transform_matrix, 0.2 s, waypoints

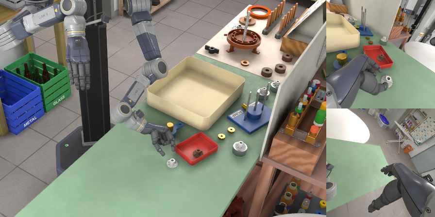R 573 -57 395, 0 0 -100, 100 0 0, 96, tips 15 -12 123, 21 106 124, 4 106 125, -13 107 122, -28 104 102. L 638 241 48, 71 28 -64, 36 -93 0, 19, tips 16 -23 125, 15 -70 126, 6 -43 74, -10 -40 66, -21 -40 60. Base. Camera 1816 -83 1268, -75 19 -64, 21 98 5
right matrix: 0.000 1.000 -0.002 0.573 1.000 0.000 -0.001 -0.057 -0.001 -0.002 -1.000 0.395; gripper: 0.096; thumb: 0.015 -0.012 0.123; index: 0.021 0.106 0.124; middle: 0.004 0.106 0.125; ring: -0.013 0.107 0.122; little: -0.028 0.104 0.102
left matrix: 0.599 0.364 0.713 0.638 0.231 -0.932 0.280 0.241 0.766 -0.003 -0.642 0.048; gripper: 0.019; thumb: 0.016 -0.023 0.125; index: 0.015 -0.070 0.126; middle: 0.006 -0.043 0.074; ring: -0.010 -0.040 0.066; little: -0.021 -0.040 0.060
base: 0.000 0.000 0.000

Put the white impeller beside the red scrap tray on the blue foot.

right matrix: 0.000 1.000 -0.001 0.573 1.000 0.000 -0.001 -0.057 -0.001 -0.001 -1.000 0.394
left matrix: 0.598 0.372 0.710 0.641 0.237 -0.928 0.287 0.242 0.766 -0.003 -0.643 0.044; thumb: 0.015 -0.023 0.125; index: 0.014 -0.071 0.126; middle: 0.006 -0.044 0.073; little: -0.022 -0.040 0.059
